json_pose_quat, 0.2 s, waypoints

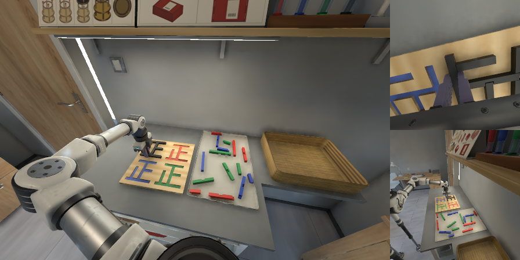R 744 305 31, 0 0 -100, 99 -12 0, 13. Base. Head 3 38. Camera 256 4 599, 79 4 -62, 5 -100 0
{"arm": {"position": [0.744, 0.305, 0.031], "rotation": [0.001, 0.749, 0.662, -0.001], "gripper": 0.013}, "base": [0.000, 0.000, 0.000], "head": [0.052, 0.664]}

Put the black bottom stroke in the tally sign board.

{"arm": {"position": [0.744, 0.305, 0.030], "rotation": [0.002, 0.749, 0.662, -0.004], "gripper": 0.024}, "base": [0.001, 0.000, 0.000]}
